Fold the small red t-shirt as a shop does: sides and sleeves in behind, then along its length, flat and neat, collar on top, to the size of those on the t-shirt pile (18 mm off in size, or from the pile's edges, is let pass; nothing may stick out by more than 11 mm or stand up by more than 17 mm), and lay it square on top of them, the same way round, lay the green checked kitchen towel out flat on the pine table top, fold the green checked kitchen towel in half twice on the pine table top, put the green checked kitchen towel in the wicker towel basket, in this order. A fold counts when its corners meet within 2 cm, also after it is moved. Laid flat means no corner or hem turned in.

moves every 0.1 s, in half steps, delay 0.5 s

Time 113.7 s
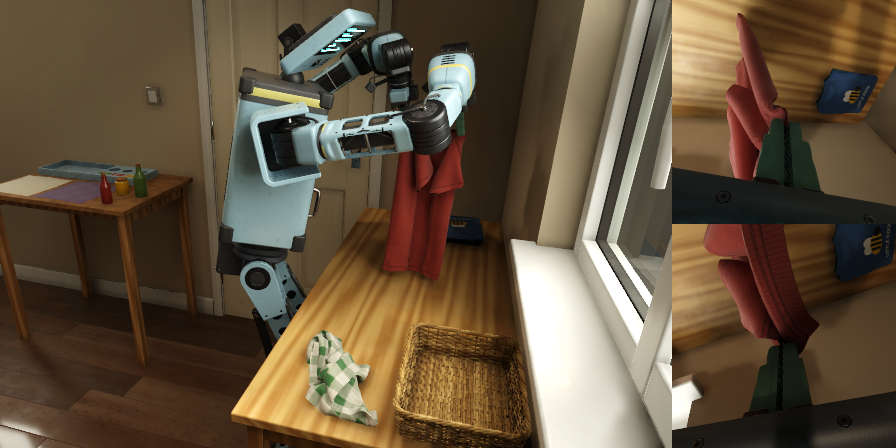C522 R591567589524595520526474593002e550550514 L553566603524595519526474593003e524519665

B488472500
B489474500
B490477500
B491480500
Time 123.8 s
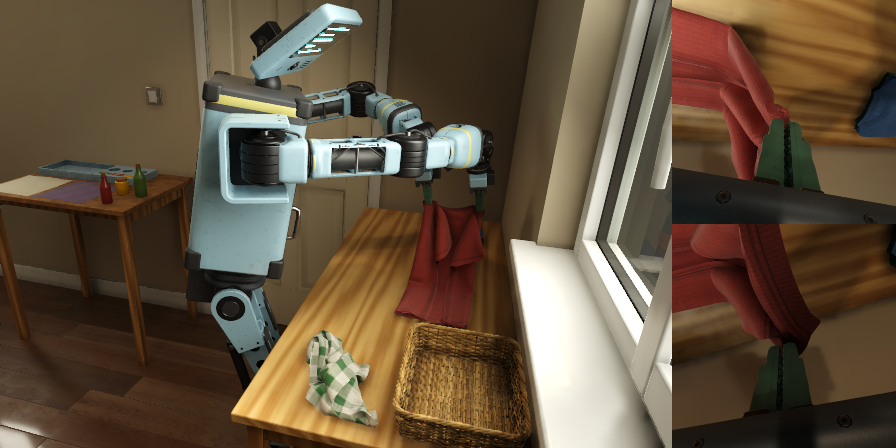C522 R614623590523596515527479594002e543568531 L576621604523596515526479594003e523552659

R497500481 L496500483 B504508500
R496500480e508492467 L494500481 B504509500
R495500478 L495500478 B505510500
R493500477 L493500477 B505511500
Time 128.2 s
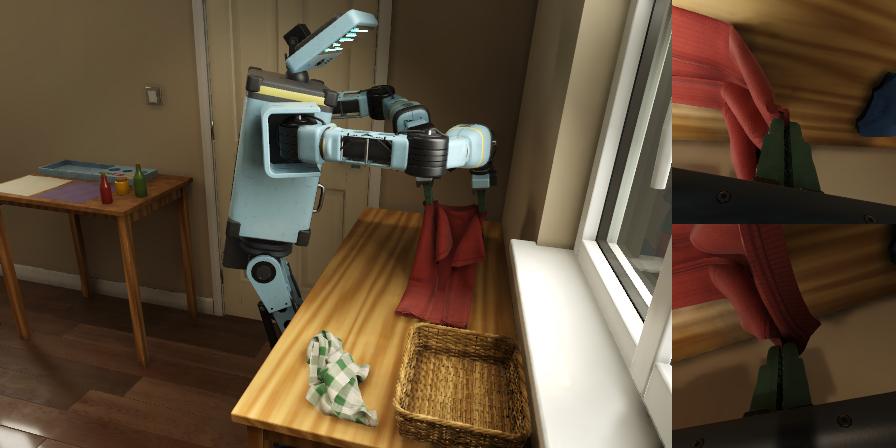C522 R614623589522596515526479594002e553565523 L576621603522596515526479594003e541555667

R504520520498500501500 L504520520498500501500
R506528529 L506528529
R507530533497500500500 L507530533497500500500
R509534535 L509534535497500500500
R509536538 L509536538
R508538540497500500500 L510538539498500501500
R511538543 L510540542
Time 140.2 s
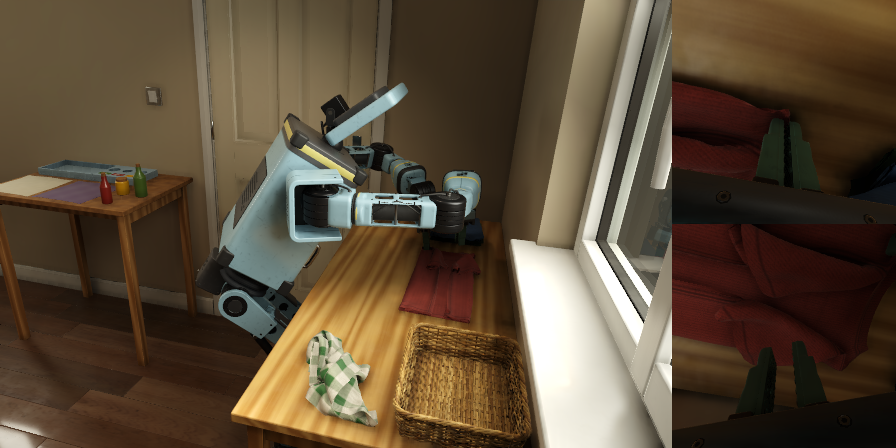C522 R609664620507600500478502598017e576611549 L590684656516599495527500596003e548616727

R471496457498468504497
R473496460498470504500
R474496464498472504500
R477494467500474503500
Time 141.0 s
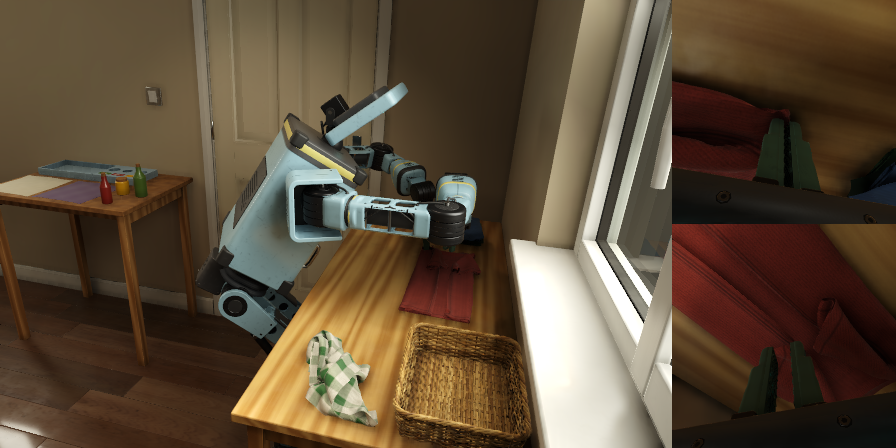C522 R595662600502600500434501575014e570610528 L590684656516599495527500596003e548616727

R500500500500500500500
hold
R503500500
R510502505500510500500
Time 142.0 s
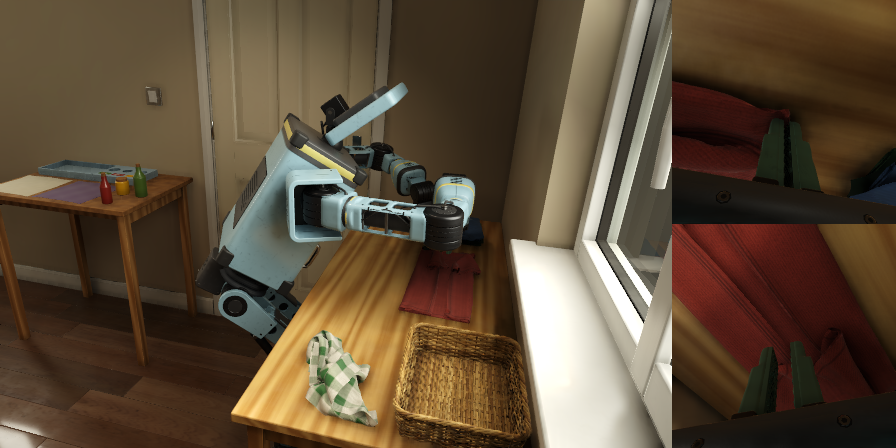C522 R593661596500600500430500571016e569610525 L590684656516599495527500596003e548616727

R536506517500534500504
R537506518500534497500 L498492501
R538504520500534497503 L497480503
R538506517500534500500 L495468504
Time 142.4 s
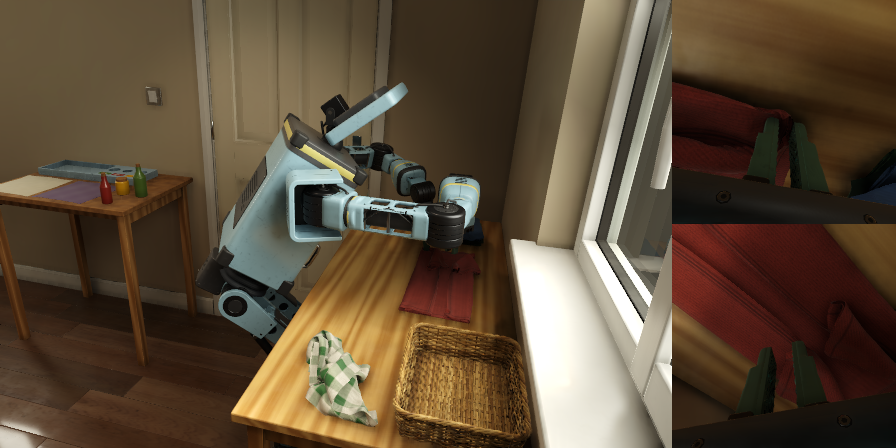C522 R600662600500600500449500586017e571610530 L590684656516599495527500596015e548616726

R536506517500532500500 L493460504
R533506517502530499500 L493460504e497472508
R531506515502528499503e508498528 L490466503500500500497
R529508512500526500500 L487476500500498500500
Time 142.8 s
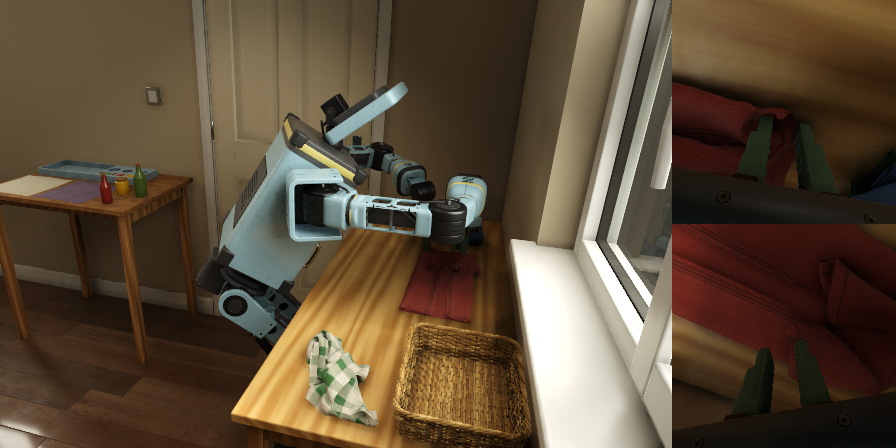C522 R608663603500600500473500596022e573611536 L590682656516599495527500596022e548615727

R526508512499522498500 L486482496500496500500
R521512509499520498500 L482488489500494500500
R517510507502518499500 L477488483500492497500
R511514504500514500500 L473490478500490497500
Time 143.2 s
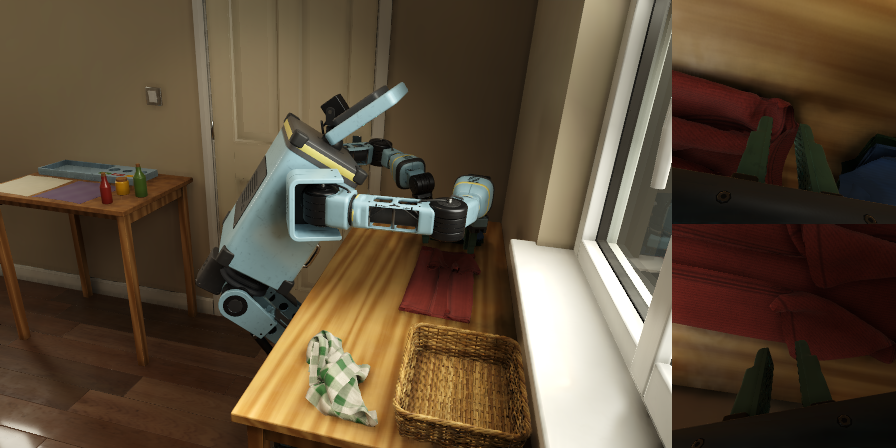C522 R615665606500600500494500600025e575612543 L588675657516599495527500596022e547610729

R508516503500510500500 L472490474500488500496
R508522503500510500500 L472490474500486500500
R508528501500510500500 L471492472500484497495
R507528502500508500500 L474492473500484497500
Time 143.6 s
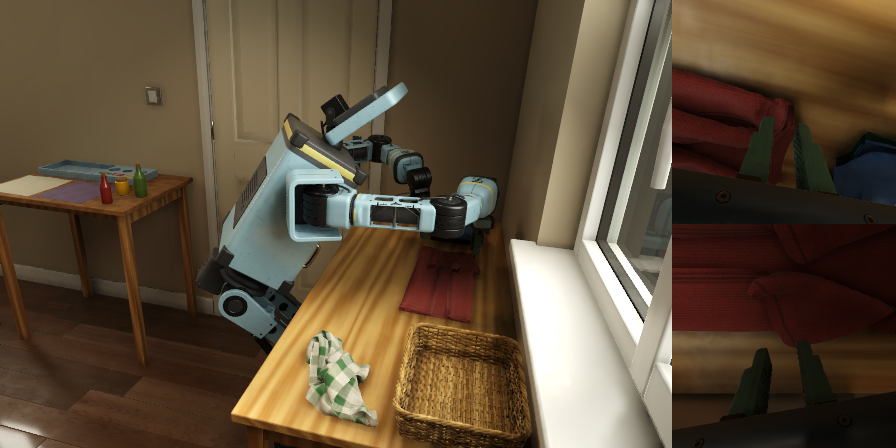C522 R621667609500600499511501599025e576612547 L585671655517598496523500597019e547608728

R507526502502508499500 L475492474499486498500
R504524502502508499500 L477494480499488498500
R503520500500508500500 L483496483500490500500
R503510500 L492498491500494500500
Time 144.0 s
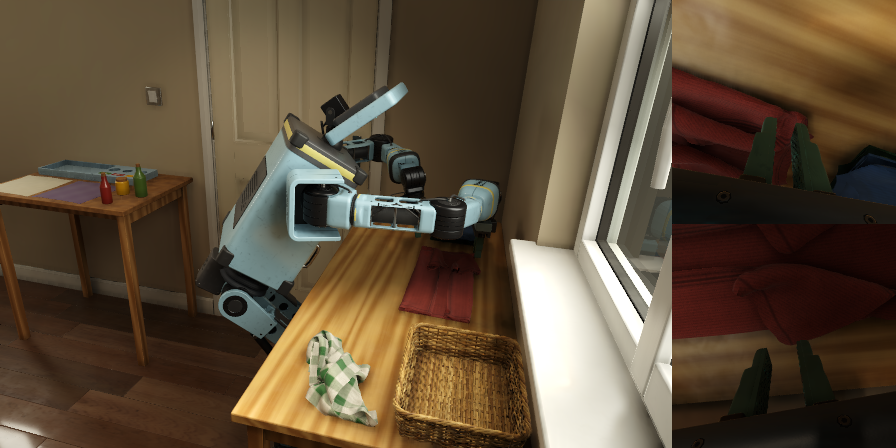C522 R622671609500600499520501598025e576615549 L578669650518598498513500599014e550607724

hold
L498500501
R498500501
hold
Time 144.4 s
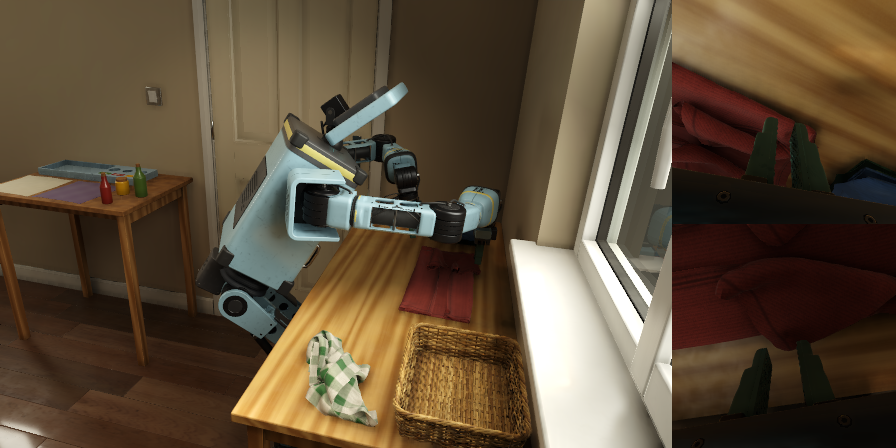C522 R624677609500600500526500597025e576618550 L573667645520598499503500600014e552606720

hold
R501508502
R503516503500500500503
R503522503
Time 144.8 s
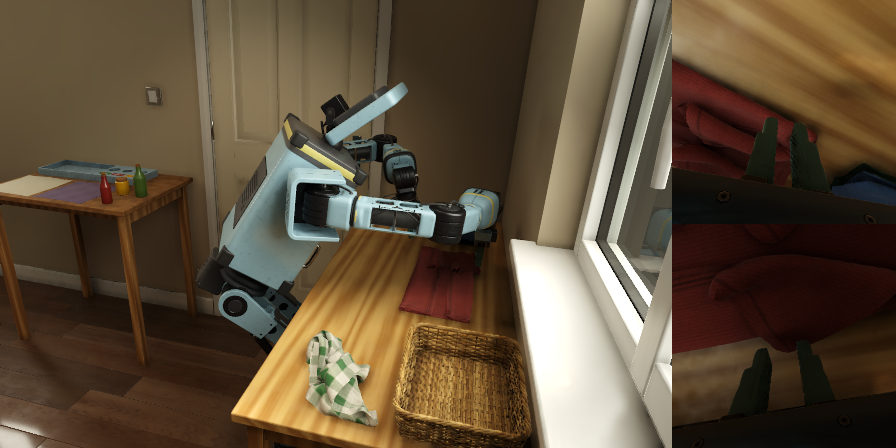C522 R624677610500600500527500596025e576618550 L572667644520598500501500600014e552606720

R504522502
R504522502
R504522502e500504506
R501520502
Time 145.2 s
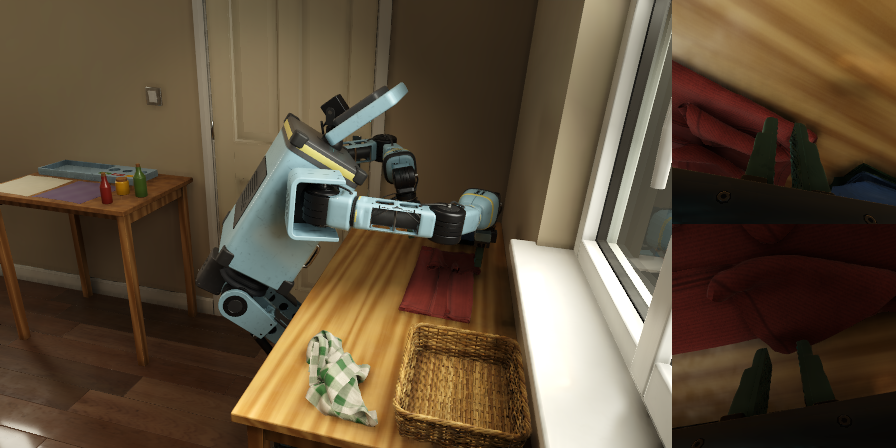C522 R624679610500600500527500596025e576619551 L572667644520598499501500600014e552606720

R500514500
R500514500
R500512500
hold
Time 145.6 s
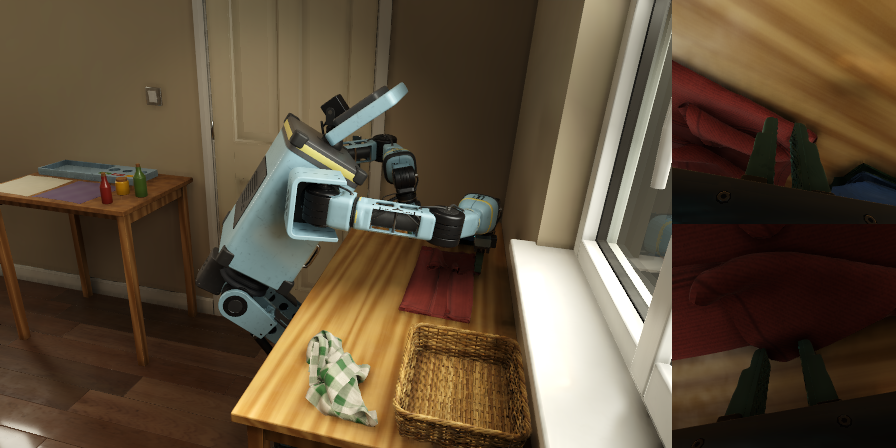C522 R625684610500600500527500596028e576621552 L572667644520598500501500600014e552606720

hold
hold
R500506500500500500492
hold
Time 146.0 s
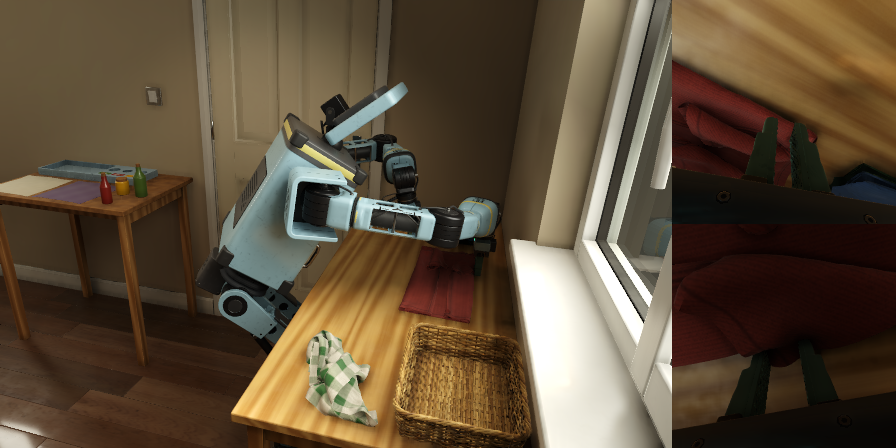C522 R625687610500600500527500596028e576622553 L572667644520598500501500600014e552606720

hold
hold
R499506498498500501495
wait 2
R499506498499500498494
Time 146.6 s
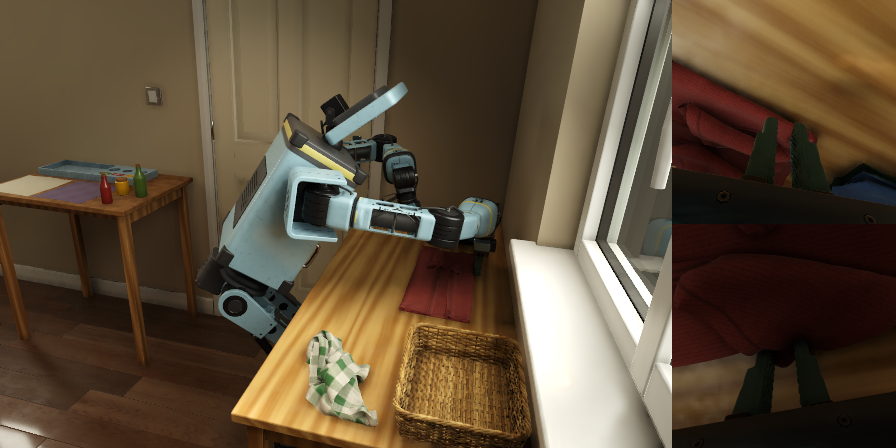C522 R625687611500600500527500596020e576622553 L572667644520598499501500600014e552606720

hold
hold
hold
R500506497498500501497
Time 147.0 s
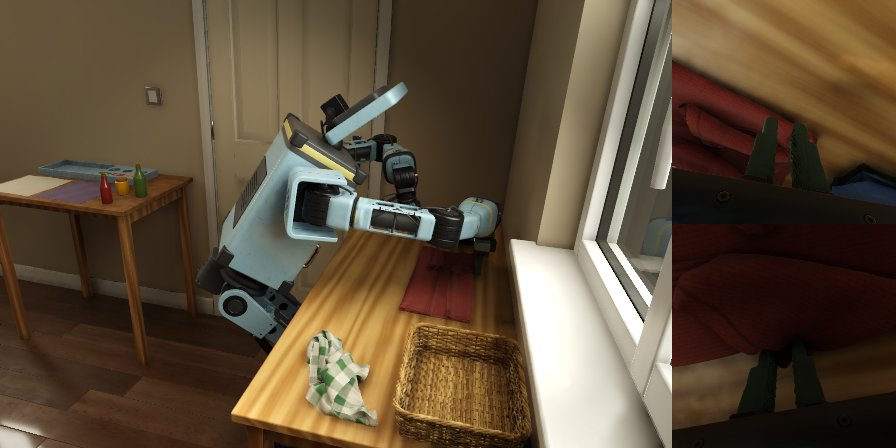C522 R625687611500600500527500596015e576622553 L572667644520598499501500600014e552606720

hold
hold
hold
hold
hold
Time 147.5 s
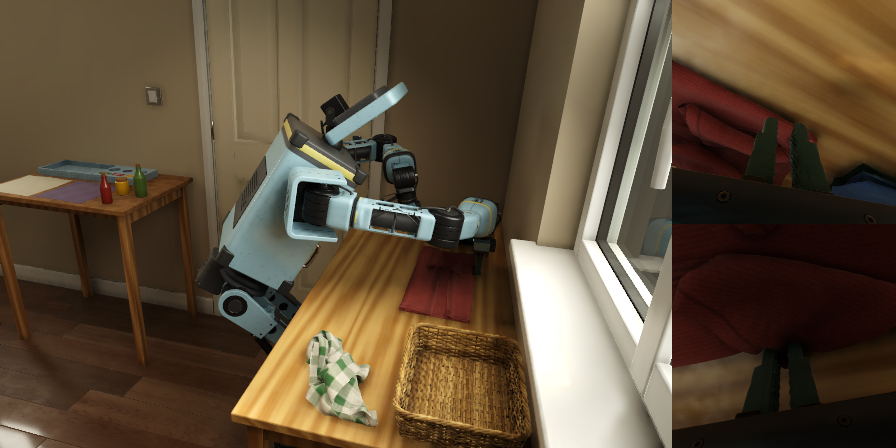C522 R625687611501600500527500596005e576622553 L572667644520598499501500600014e552606720

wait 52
R502496499
R504486499
R507474502
R507468502
R507466502500500500495
R507464502
R508464503
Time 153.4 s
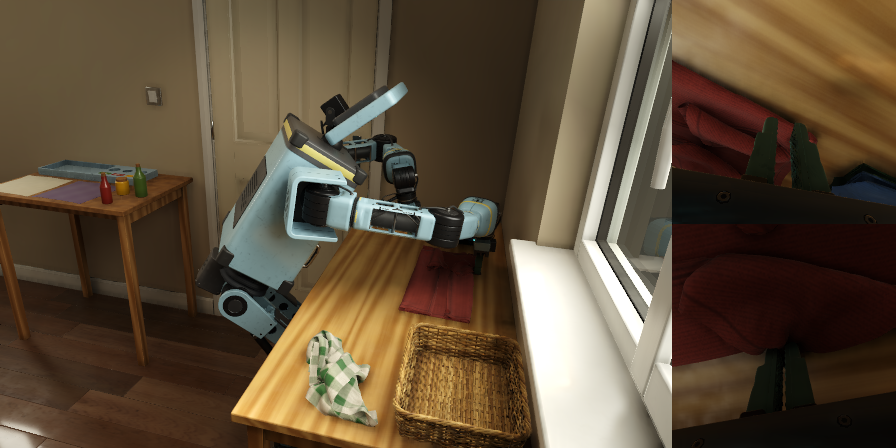C522 R625685610500600499527501596004e576621553 L572667644520598500501500600014e552606720

R510464502
R510466505
R511466506
R512466511e503476521
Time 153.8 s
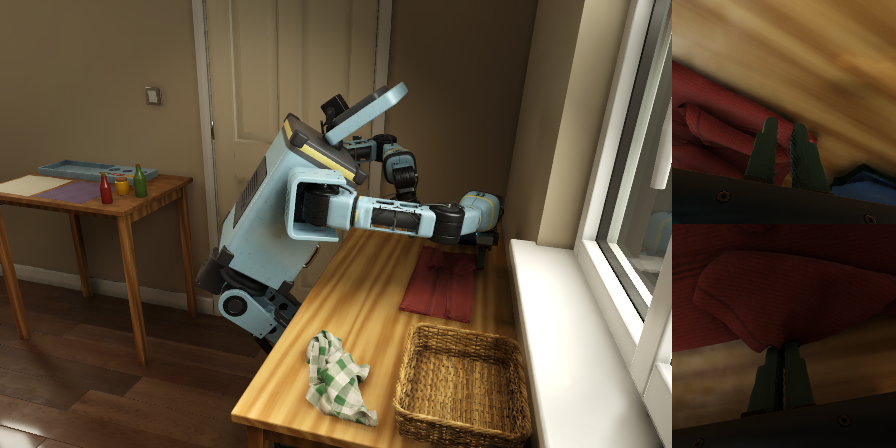C522 R627679611500600499527501596003e577618554 L572667644520598500501500600014e552606720

R513464512
R513464512
R513466512
R512468514
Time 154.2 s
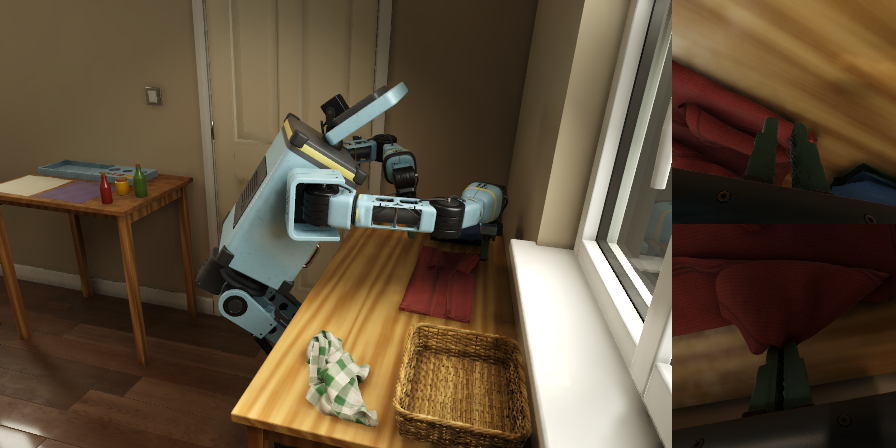C522 R629670612500600499527500596003e577614557 L572667644520598500501500600014e552606720

R512470514
R510474512
R508480509
R504488505
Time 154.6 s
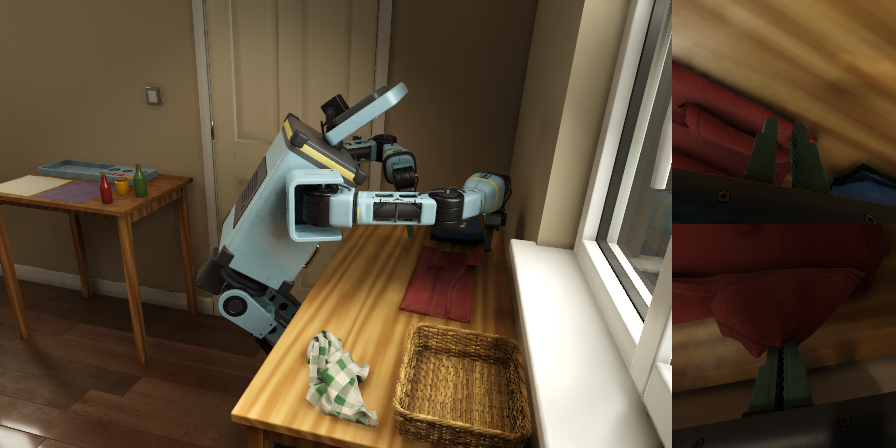C522 R632662615500600500527500596003e577610562 L572667644520598500501500600014e552606720

hold
hold
hold
hold
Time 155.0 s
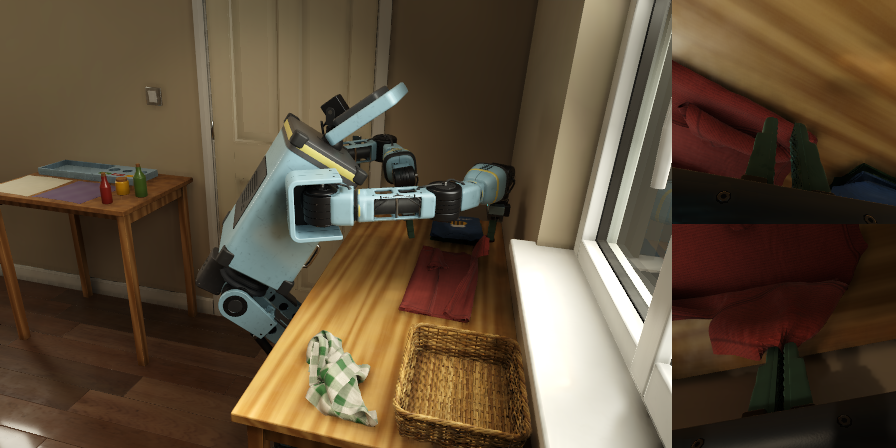C522 R634657617500600500527500596003e577607567 L572667644520598500501500600014e552606720

hold
hold
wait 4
L511504491500496494500
L520506480502494490503
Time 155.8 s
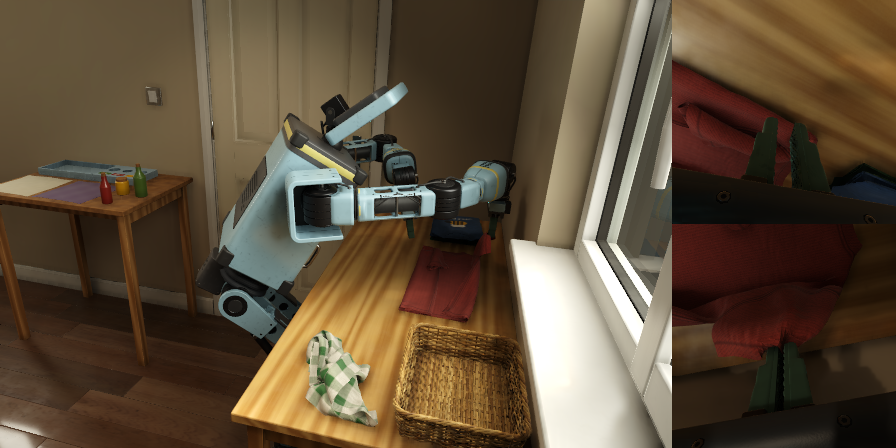C522 R635656617500600500527500596003e577607568 L572667644520598500501500600014e552606720

L526508472501494489500e512494468
L532508470501492486495
L535508467501492483500
L537508463500492484500
L538510462500492484500
L538512462503492485500
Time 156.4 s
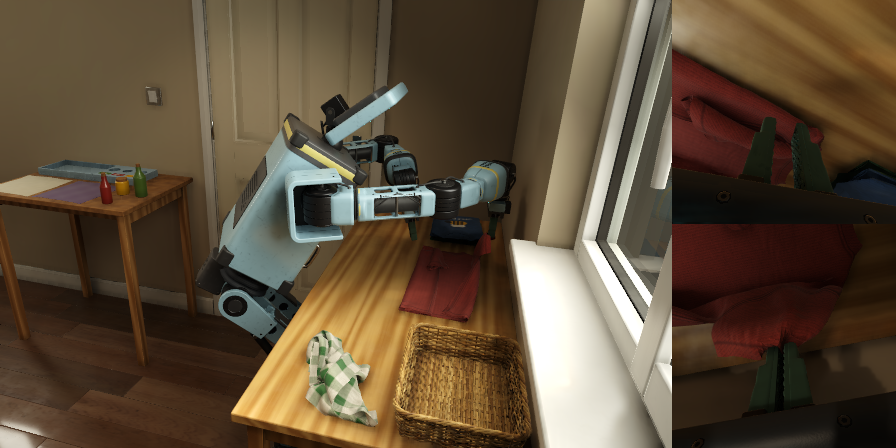C522 R635656617500600499527500596003e577607568 L576668640526597501498500600017e553606715

L537512463501492486500
L537512466501494486503
L535512470500494487500
L530514474499494490495e504504465
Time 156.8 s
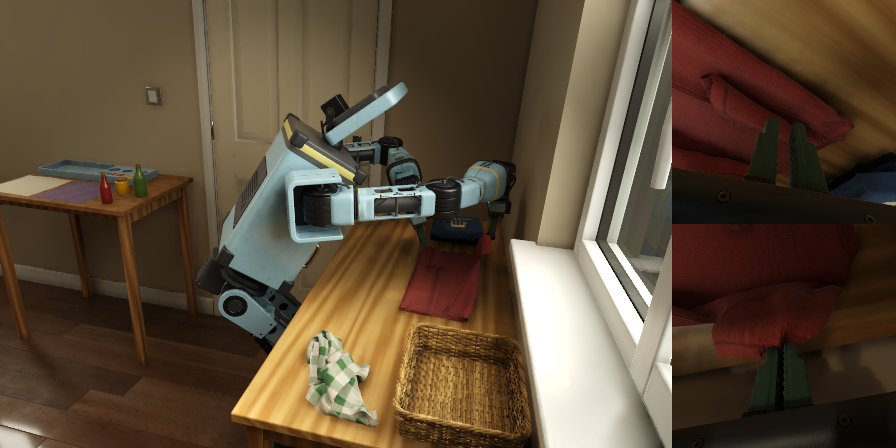C522 R635656617500600499527500596003e577607568 L584670632537593504491500600012e556607706

L523516480500498494500
L518514487500500494500
L513520494
L510524497
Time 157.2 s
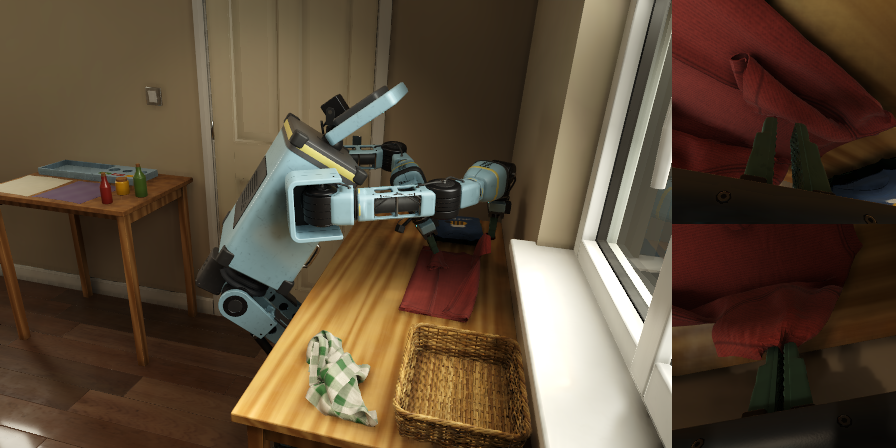C522 R635656617500600499527500596003e577607568 L592673625546589507485500599015e558609696

L509526498
L506526500
L506522500
L507518499
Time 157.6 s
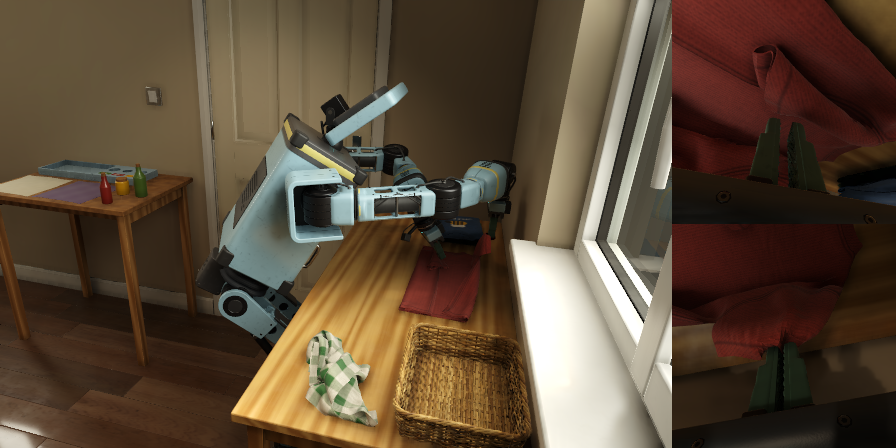C522 R635656617500600500527500596003e577607568 L597677622549587508484500599009e559611691

L510512499
L513504502
L514502504
L517502504
